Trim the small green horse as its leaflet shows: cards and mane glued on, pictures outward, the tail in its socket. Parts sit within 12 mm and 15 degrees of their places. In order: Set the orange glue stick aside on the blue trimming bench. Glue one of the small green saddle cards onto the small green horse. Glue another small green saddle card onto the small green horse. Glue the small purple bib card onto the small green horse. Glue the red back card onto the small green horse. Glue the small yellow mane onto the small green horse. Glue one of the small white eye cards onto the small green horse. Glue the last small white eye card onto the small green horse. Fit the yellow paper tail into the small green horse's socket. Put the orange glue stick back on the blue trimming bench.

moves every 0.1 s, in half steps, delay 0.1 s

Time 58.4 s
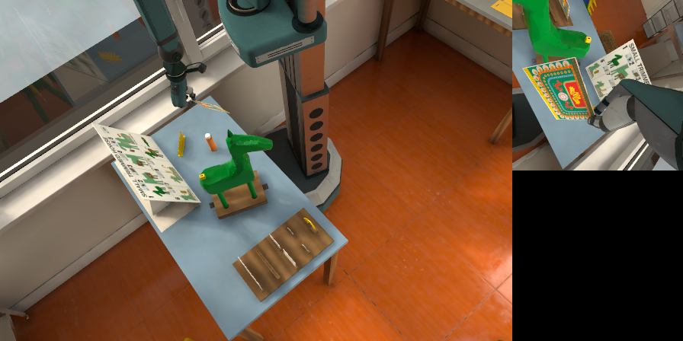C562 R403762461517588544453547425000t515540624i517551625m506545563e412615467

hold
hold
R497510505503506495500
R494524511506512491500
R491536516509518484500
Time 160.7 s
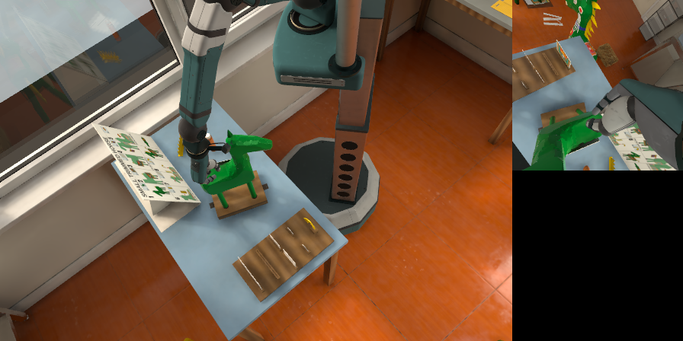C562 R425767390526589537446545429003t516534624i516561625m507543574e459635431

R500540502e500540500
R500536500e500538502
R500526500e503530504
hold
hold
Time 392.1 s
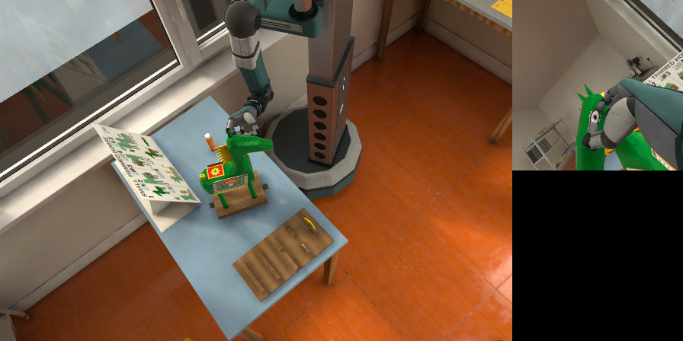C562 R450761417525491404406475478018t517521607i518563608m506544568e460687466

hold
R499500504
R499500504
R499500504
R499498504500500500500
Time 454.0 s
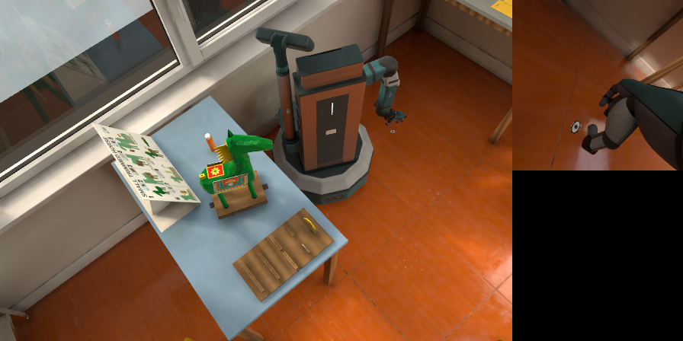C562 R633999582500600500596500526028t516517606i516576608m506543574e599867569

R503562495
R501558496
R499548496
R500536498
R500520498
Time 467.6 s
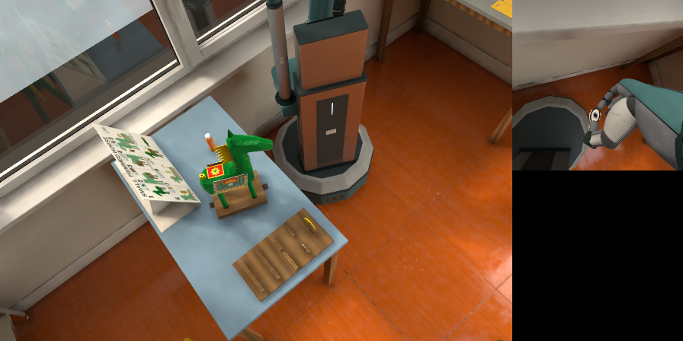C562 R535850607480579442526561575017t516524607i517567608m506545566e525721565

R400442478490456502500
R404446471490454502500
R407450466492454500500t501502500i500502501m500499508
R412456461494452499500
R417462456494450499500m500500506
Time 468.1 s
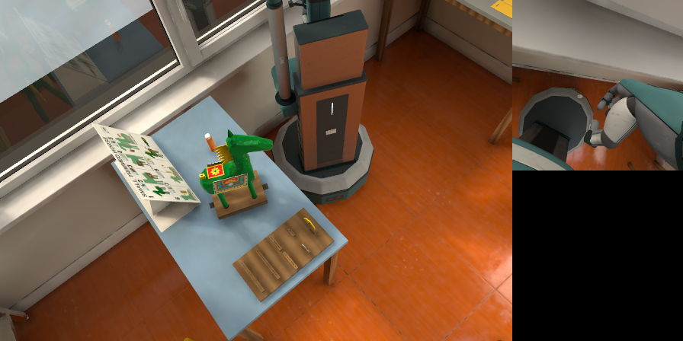C562 R507835600507574433493567574014t517526606i518566607m506543570e518719549

R425470454496452499500m500500502
R430474455498452500500
R434480454500452500500
R434484454502452502500
R434488454505452503500
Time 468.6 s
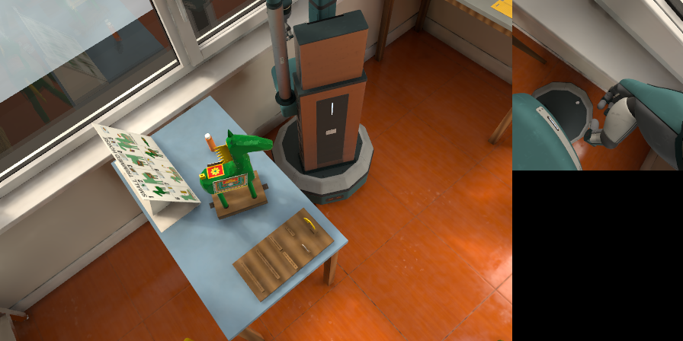C562 R486828586537573442461569561014t517526606i518567608m506543574e521719541

R433490452506452507500
R430492449508452509500
R428494445509454513500
R424496440509454516500
R425496434510456518500
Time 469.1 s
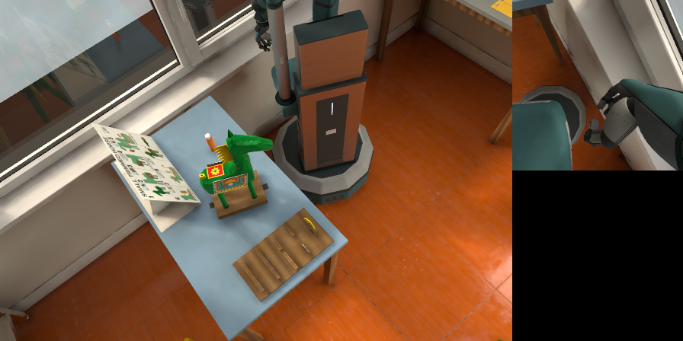C562 R466826572552580469432561541014t517526606i518567608m506543574e525719541

R431494430508460519500
R440494435506466517500
R463496457502480512500
hold
R496500491
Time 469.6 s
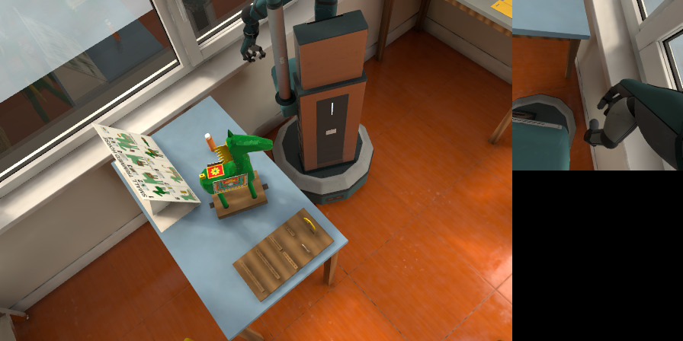C562 R452825560548587488416549521014t517526606i518567608m506543574e526719544

hold
hold
hold
hold
hold
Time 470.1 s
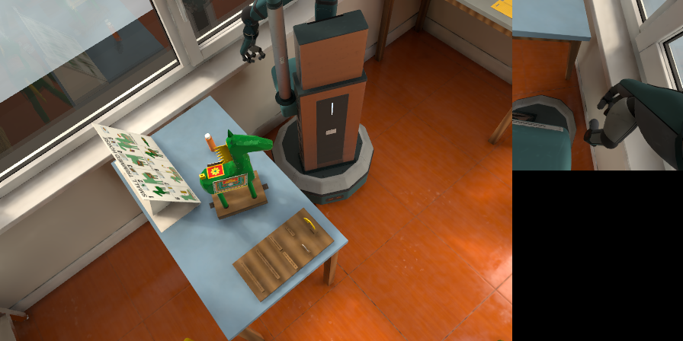C562 R452825559547587488415549521014t517526606i518567608m506543574e526719544

hold
hold
hold
hold
hold
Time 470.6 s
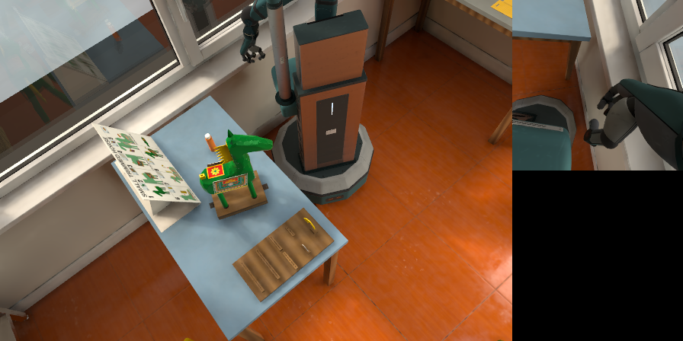C562 R452825559547587488415549522014t517526606i518567608m506543574e526719544

hold
hold
hold
hold
hold
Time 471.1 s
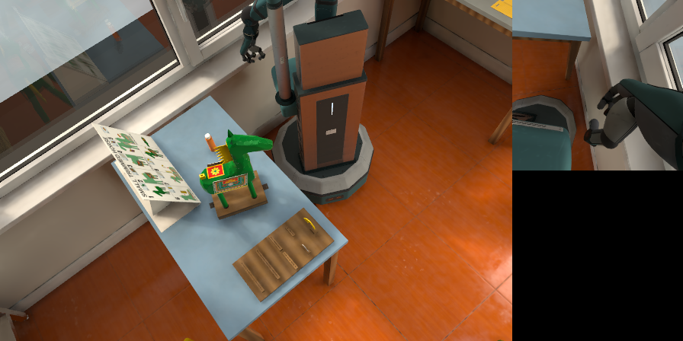C562 R452825559547587488415549522014t517526606i518567608m506543574e526719544

hold
hold
hold
hold
hold
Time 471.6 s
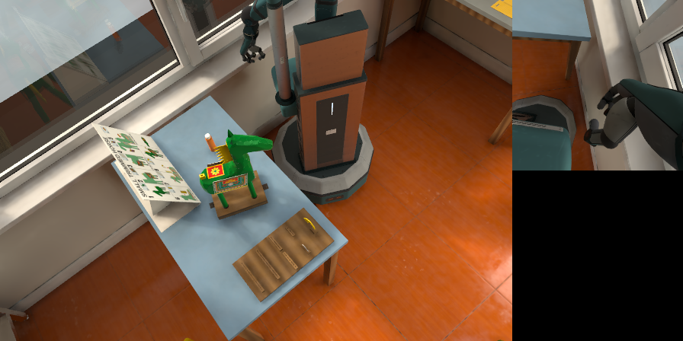C562 R452825559547587488415549522014t517526606i518567608m506543574e526719544

hold
hold
hold
hold
hold
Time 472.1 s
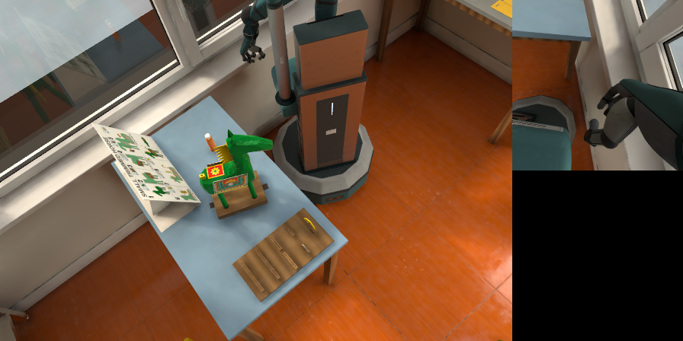C562 R452825559547587488415549522014t517526606i518567608m506543574e526719544

hold
hold
hold
hold
hold
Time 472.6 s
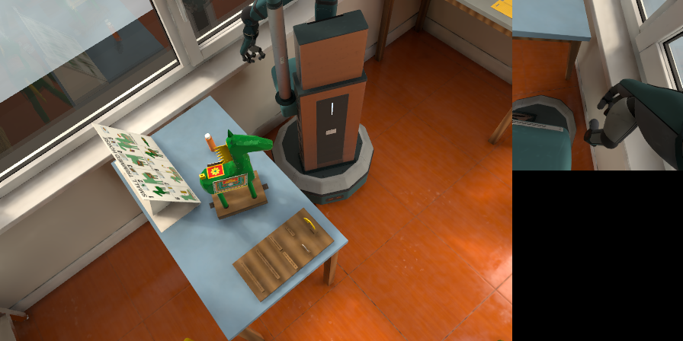C562 R452825559547587488415549522014t517526606i518567608m506543574e526719544

hold
hold
hold
hold
hold
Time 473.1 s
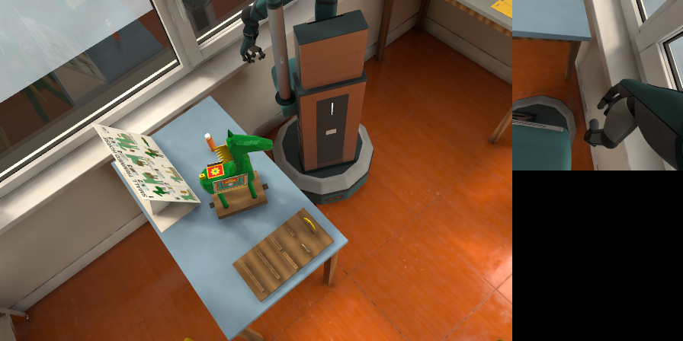C562 R452825559547587488415549522014t517526606i518567608m506543574e526719544

hold
hold
hold
hold
hold
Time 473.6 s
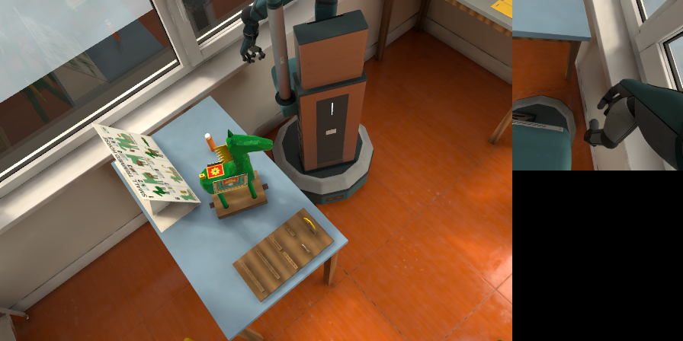C562 R452825559547587488415549522014t517526606i518567608m506543574e526719544

hold
hold
hold
hold
hold
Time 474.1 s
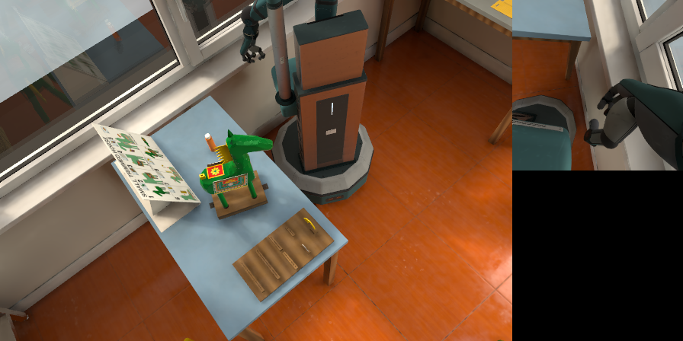C562 R452825559547587488415549522014t517526606i518567608m506543574e526719544

hold
hold
hold
hold
hold
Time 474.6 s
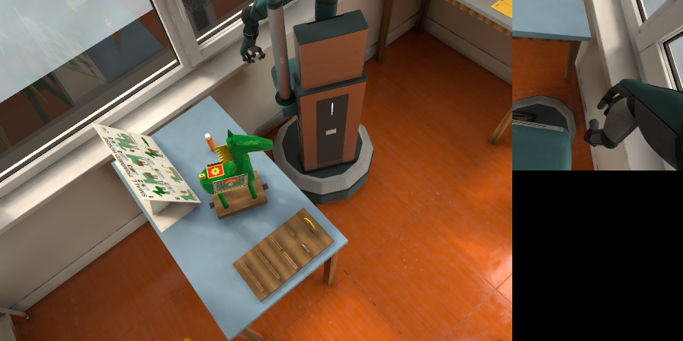C562 R452825559547587488415549522014t517526606i518567608m506543574e526719544

hold
hold
hold
hold
hold
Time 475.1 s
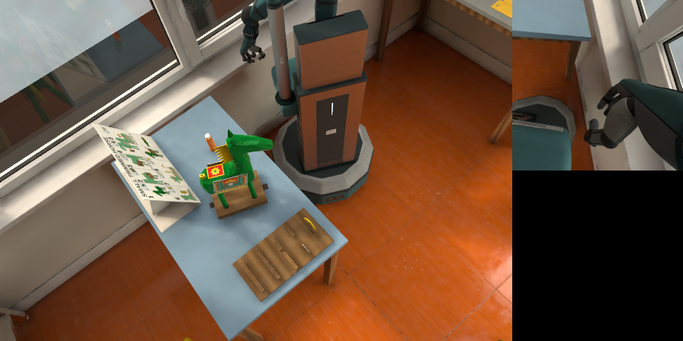C562 R452825559547587488415549522014t517526606i518567608m506543574e526719544

hold
hold
hold
hold
hold
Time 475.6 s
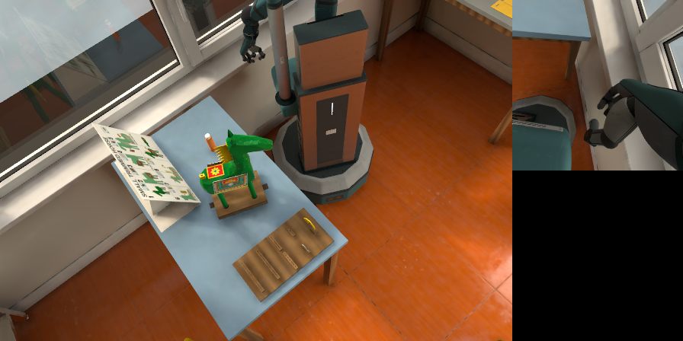C562 R452825559547587488415549522014t517526606i518567608m506543574e526719544

hold
hold
hold
hold
hold
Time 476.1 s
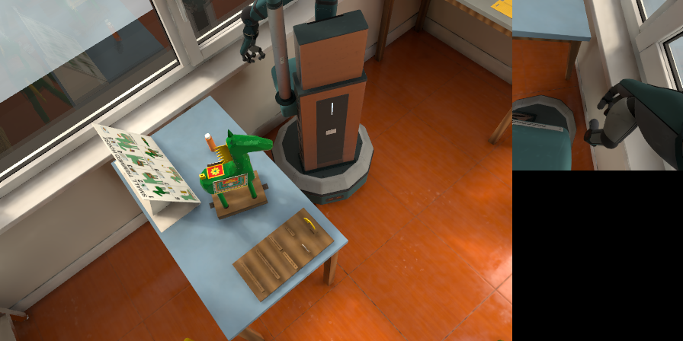C562 R452825559547587488415549522014t517526606i518567608m506543574e526719544

hold
hold
hold
hold
hold
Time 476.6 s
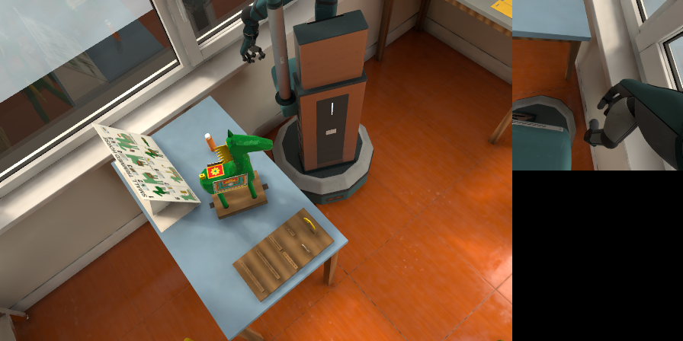C562 R452825559547587488415549522014t517526606i518567608m506543574e526719544

hold
hold
hold
hold
hold
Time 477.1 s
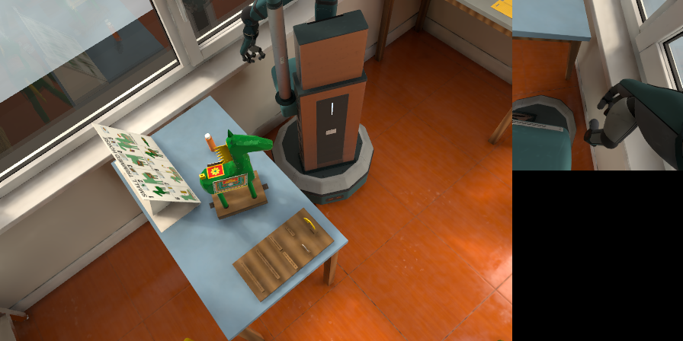C562 R452825559547587488415549522014t517526606i518567608m506543574e526719544

hold
hold
hold
hold
hold
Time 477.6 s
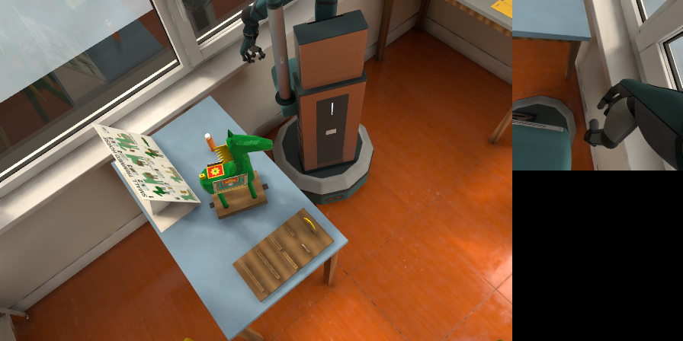C562 R452825559547587488415549522014t517526606i518567608m506543574e526719544

hold
hold
hold
hold
hold
